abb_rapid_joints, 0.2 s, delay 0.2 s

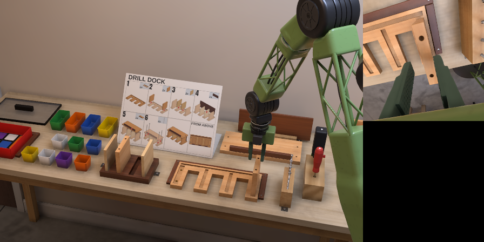R joints 16 26 128 0 26 40, 622 -158 141, 0 0 -100, -83 -56 0, 32. Torso joints 614. Base. Camera -308 1034 1224, 64 -57 -53, -66 -75 1
MoveAbsJ [15.6,25.7,128.4,-0.2,25.9,40.4], vmax, fine, tool0;
g_MoveTo 32.2;
Set_torso [614.3];
Set_base [0.0,0.0,0.0];

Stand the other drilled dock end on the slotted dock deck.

MoveAbsJ [10.8,26.1,121.3,-0.2,32.6,45.3], vmax, fine, tool0;
Set_base [0.1,0.0,0.0];
